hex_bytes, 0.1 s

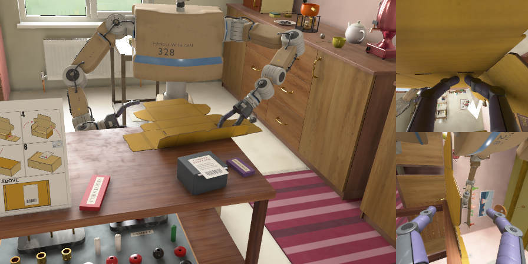R -195 688 1521, 92 -30 25, -27 -95 -13, 99, tips 0 -59 146, 0 56 147. L 137 681 1408, -68 64 -36, 45 -1 -89, 8, tips 0 13 145, 0 -12 145. Base. Camera 1497, 3 44 90, 100 -6 0

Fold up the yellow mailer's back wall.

80080080080080080035A800800800800800800800800800800800800E88800800800800800800800800800
